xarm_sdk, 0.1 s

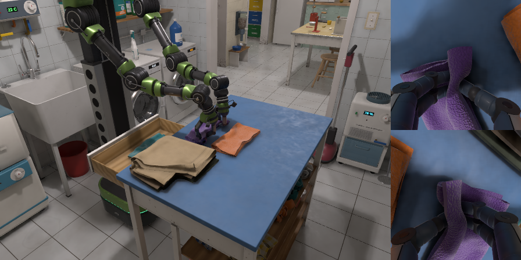R 666 -78 880, -24 -15 -96, -80 -53 28, 4, tips 0 -9 140, 12 12 143, -12 11 144. L 668 85 880, -24 16 -96, 81 -52 -29, 7, tips 0 10 141, 12 -14 144, -12 -13 144. Base. Camera 1354 -1087 1638, -51 70 -51, 82 57 -3
right.set_servo_cartesian([666.1, -78.0, 880.3, 163.6, 0.4, -56.3])
right.set_gripper_position(25)
right.move_thumb(0.0, -9.2, 140.2)
right.move_index(11.5, 11.7, 143.4)
right.move_middle(-11.5, 11.5, 143.9)
left.set_servo_cartesian([667.8, 85.4, 879.6, -163.3, -0.4, 57.2])
left.set_gripper_position(46)
left.move_thumb(0.0, 10.4, 141.3)
left.move_index(11.5, -13.7, 144.2)
left.move_middle(-11.5, -13.3, 144.3)
base.move(0.0, 0.0, 0.0)

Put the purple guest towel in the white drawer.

right.set_servo_cartesian([662.2, -82.0, 879.2, 162.7, 0.6, -56.3])
right.set_gripper_position(0)
right.move_thumb(0.0, 8.8, 131.7)
right.move_index(11.5, -4.9, 136.8)
right.move_middle(-11.5, -4.0, 136.8)
left.set_servo_cartesian([662.9, 90.0, 878.1, -161.8, -0.4, 57.2])
left.set_gripper_position(0)
left.move_thumb(0.0, -7.7, 132.2)
left.move_index(11.5, 1.9, 137.6)
left.move_middle(-11.5, 2.3, 137.8)
